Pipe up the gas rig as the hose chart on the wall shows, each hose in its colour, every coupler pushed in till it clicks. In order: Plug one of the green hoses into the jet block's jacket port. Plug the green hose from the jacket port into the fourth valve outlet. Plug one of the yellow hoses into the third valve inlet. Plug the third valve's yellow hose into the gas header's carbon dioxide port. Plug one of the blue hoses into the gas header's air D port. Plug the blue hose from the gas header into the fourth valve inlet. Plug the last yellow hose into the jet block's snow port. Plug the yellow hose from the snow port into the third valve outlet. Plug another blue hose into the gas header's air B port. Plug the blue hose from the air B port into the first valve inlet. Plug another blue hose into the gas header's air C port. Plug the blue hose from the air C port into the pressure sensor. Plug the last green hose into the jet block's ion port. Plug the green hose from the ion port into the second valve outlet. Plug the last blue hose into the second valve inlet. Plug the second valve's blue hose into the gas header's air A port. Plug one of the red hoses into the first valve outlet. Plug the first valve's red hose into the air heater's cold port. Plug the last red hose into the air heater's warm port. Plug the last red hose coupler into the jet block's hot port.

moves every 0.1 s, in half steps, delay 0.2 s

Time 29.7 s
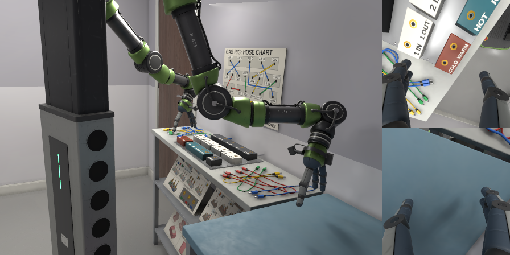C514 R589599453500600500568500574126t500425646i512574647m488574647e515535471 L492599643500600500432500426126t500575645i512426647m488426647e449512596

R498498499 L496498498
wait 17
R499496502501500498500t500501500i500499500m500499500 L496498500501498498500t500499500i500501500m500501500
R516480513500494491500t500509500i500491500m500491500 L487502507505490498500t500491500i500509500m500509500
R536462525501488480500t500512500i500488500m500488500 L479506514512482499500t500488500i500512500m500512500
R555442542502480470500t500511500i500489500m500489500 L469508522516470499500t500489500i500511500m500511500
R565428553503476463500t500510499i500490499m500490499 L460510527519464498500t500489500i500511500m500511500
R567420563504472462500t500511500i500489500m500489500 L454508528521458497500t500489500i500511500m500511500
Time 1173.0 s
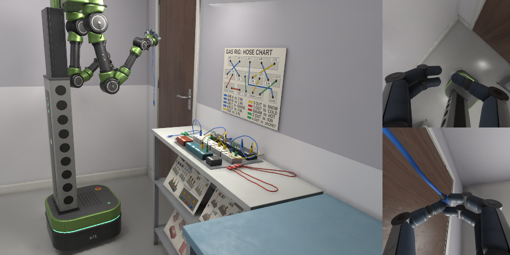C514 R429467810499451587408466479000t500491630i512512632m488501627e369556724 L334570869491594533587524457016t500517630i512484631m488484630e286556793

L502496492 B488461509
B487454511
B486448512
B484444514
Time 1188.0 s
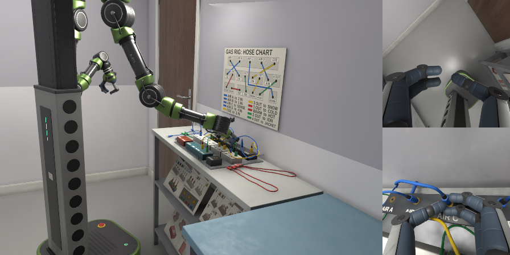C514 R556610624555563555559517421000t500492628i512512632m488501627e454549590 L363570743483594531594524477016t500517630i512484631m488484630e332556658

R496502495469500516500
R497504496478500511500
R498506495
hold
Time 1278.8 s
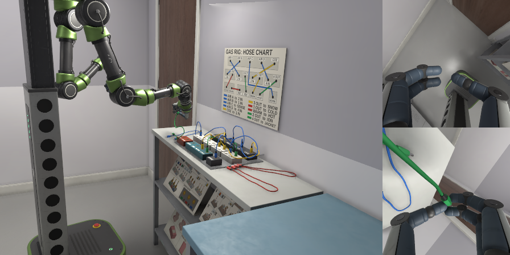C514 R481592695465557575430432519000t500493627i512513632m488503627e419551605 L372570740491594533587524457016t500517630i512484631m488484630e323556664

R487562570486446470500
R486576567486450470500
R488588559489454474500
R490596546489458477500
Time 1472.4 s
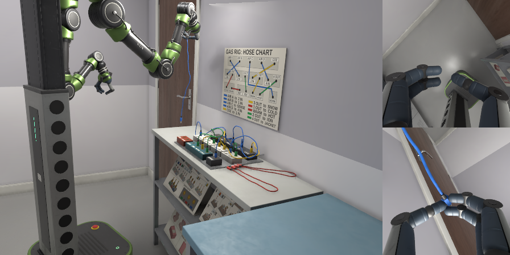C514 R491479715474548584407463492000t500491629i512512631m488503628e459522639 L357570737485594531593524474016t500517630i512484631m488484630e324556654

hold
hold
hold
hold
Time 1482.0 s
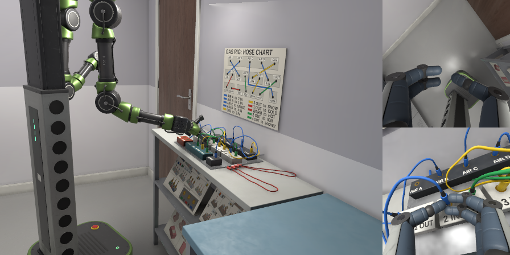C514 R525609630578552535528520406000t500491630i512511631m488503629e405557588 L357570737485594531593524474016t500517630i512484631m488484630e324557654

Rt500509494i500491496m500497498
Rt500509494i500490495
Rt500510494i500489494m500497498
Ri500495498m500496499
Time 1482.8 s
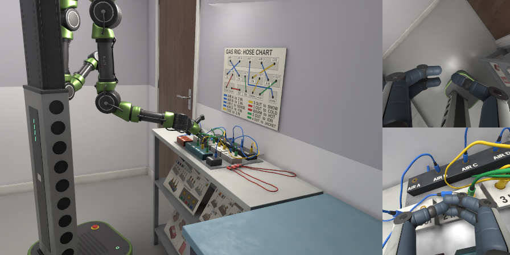C514 R524610630575558533527519406000t500496627i512504628m488502628e405558588 L357570737485594531593524474016t500517630i512484631m488484630e324557654

R495472497498498499500t500501499i500501500m500501500
R489442499495496497500t500492502i500508502m500509502
R479408501490492493500t500487502i500512502m500513502
R466388505482488486500t500488502m500512502
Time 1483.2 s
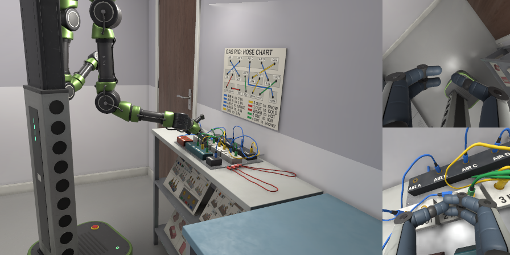C514 R524608630575558533527518406000t500496627i512504628m488503628e404558588 L357570737485594531593524474016t500517630i512484631m488484630e324557654

R452382514472480481500
R448390523464474475500t500497501
R449410534456468471500
R454432542455464470500
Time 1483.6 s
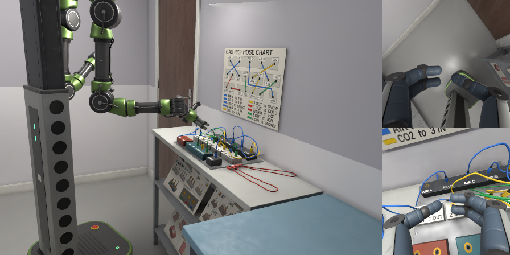C514 R519591631576556532536505407014t500483629i512515630m488515630e398557587 L357570737485594531593524474016t500517630i512484631m488484630e324557654

R460448547453460469500
R466458550454460467500
R466464553456458464500
R468468553458458463500
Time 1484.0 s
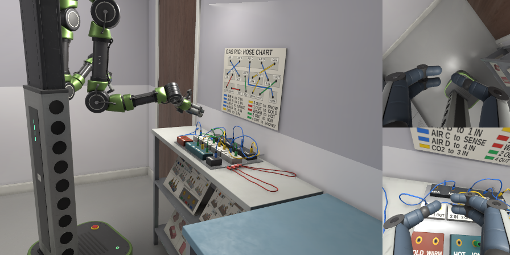C514 R511579638579551534552474419016t500483629i512516630m488516631e393557585 L357570737485594531593524474016t500517630i512484631m488484630e324557654

R468472553458458463500
R470474554460458464500
R472478555460456464500
R474480556460454464500
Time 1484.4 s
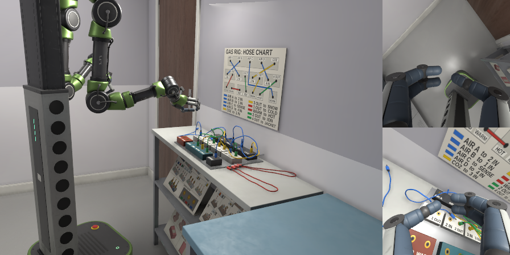C514 R506574647580544541560445442016t500483629i512516630m488516631e394557583 L357570737485594531593524474016t500517630i512484631m488484630e324557654

R475484557459454466500
R476486555461454467500
R480490557461454467500
R483492559463452468500
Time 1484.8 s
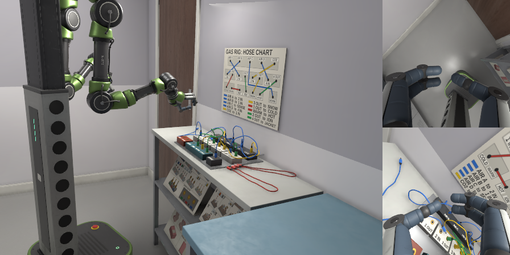C514 R502571657576538552557423473016t500483629i512516630m488516631e396557583 L357570737485594531593524474016t500517630i512484631m488484630e324557654

R485498560463452468500
R490502560463450468500
R493508562463450468500
R497510563463450468500
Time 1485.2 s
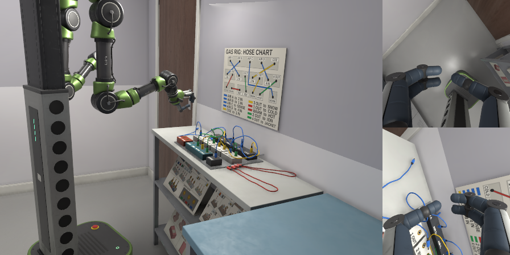C514 R499570667568537564544411505016t500483629i512516630m488516631e401557585 L357570737485594531593524474016t500517630i512484631m488484630e324557654

R499516567462450469500
R503520569464450470500
R507526571464450470500
R510534573464450470500
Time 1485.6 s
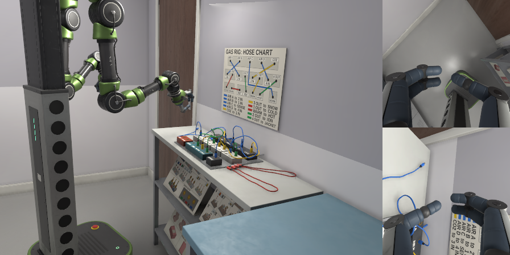C514 R499573680553541574519409537016t500483629i512516630m488516631e410557591 L357570737485594531593524474016t500517630i512484631m488484630e324557654

R516540573464450470500
R521546578462450469500
R526554581462450469500
R528560582462448469500
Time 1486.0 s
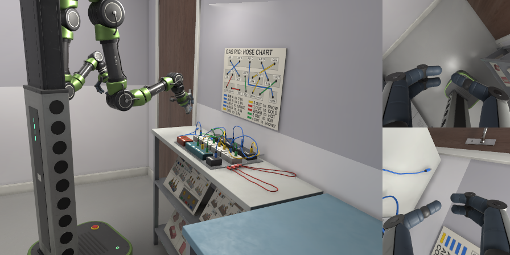C514 R501579691541548578494417555016t500483629i512516630m488516631e416556597 L357570737485594531593524474016t500517630i512484631m488484630e324557654

R530564583464448470500
R531568581464450470500
R531572581462450469500
R530578578462450469500
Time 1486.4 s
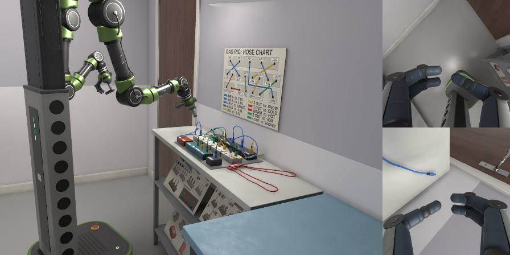C514 R505589705527559576463433565016t500483629i512516630m488516631e425553608 L357570737485594531593524474016t500517630i512484631m488484630e324557654

R529586575462450469500
R525592566464454470500
R517586549470462476500
R510570530478472482500
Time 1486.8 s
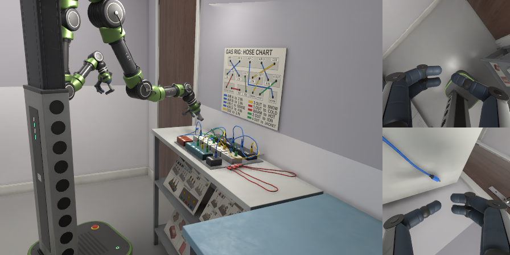C514 R510603718517571568435456562016t500483629i512516630m488516631e434546622 L357570737485594531593524474016t500517630i512484631m488484630e324556654

R503544513488482489500
R501520503
hold
hold
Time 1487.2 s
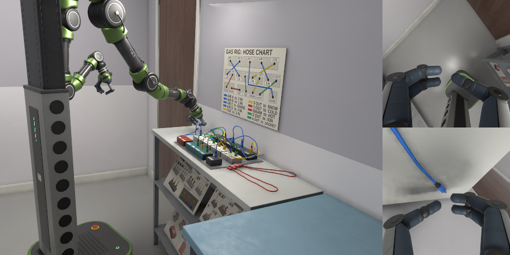C514 R512614723514578562421471554016t500483629i512516630m488516631e440538633 L357570737485594531593524474016t500517630i512484631m488484630e324556654

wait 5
R499498497
hold
hold
R498506499
R498516499500502500500
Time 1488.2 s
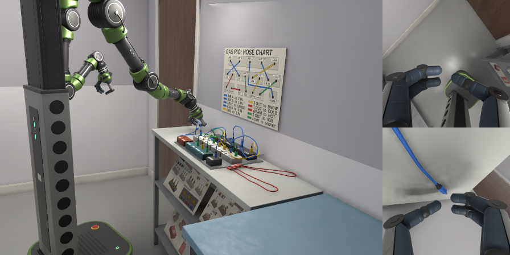C514 R512614723514578562421471554016t500483629i512516630m488516631e441538633 L357570737485594531593524474016t500517630i512484631m488484630e324556654

R498524499
R498526499
R498522499
R498516499
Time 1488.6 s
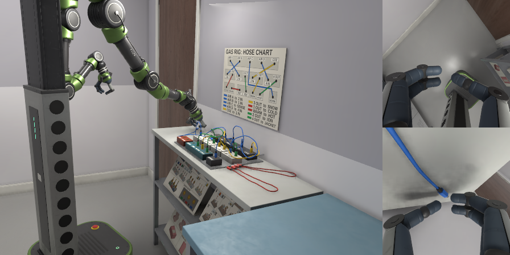C514 R512618723514578561421471555016t500483629i512516630m488516631e442536635 L357570737485594531593524474016t500517630i512484631m488484630e324556654

R496510498
hold
hold
hold
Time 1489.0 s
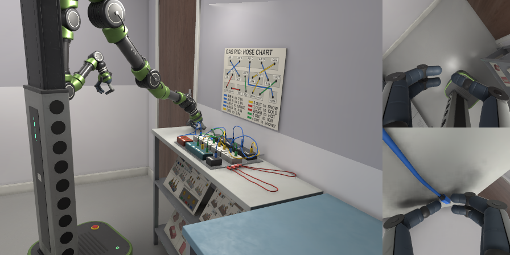C514 R512620723514578561421471555016t500483629i512516630m488516631e443535636 L357570737485594531593524474016t500517630i512484631m488484630e324556654

R499500497501500503500t500504500i500496500m500496500
R501502498502502505500t500505500i500495500m500495500
R502504496501502507500t500505500m500495500
R502504496501500507500t500505500i500495500m500495500
R502504496502500505500t500500501i500500501m500495500
R500504496t500499500i500500499m500495500
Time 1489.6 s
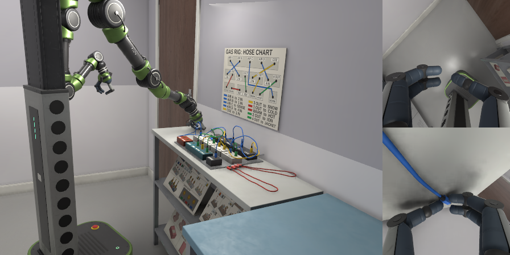C514 R512621723513578562422469555007t500487629i512512631m488512631e444534637 L357570737485594531593524474016t500517630i512484631m488484630e324556654

Ri500500499m500495500
Rt500502499i500497499m500500499
hold
hold
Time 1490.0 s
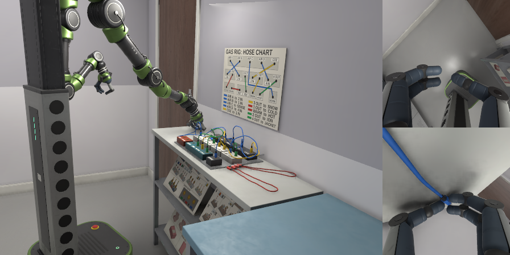C514 R513621723511577562423467555003t500489628i512513630m488506631e445532638 L357570737485594531593524474016t500517630i512484631m488484630e324556654

Rt500501500m500501500
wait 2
Rt500503498i500495498m500498499
Rt500507496i500492496m500495497
Rt500509494i500490495m500494496
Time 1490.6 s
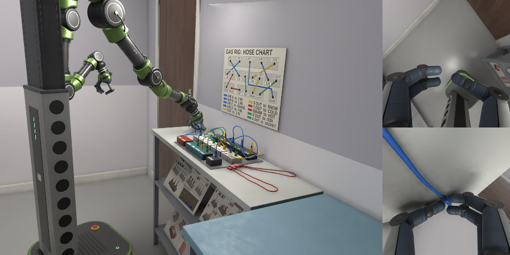C514 R513621723511577562423467555003t500490629i512513631m488507630e445532638 L357570737485594531593524474016t500517630i512484631m488484630e324556654

Rt500508495m500495497
Rt500506497i500489495m500497499
hold
R497494496
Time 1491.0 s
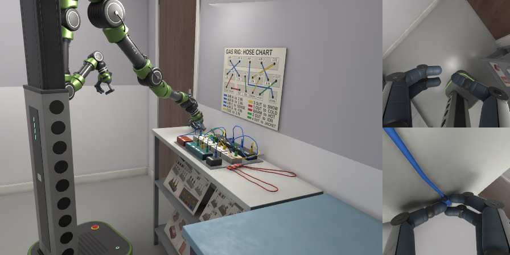C514 R513621723511577562423467555000t500493626i512513631m488503627e445532638 L357570737485594531593524474016t500517630i512484631m488484630e324556654

R497486496i500488494
R499476497
R498468499t500503500i500490495m500500501
R497470496t500500501i500492496m500502501
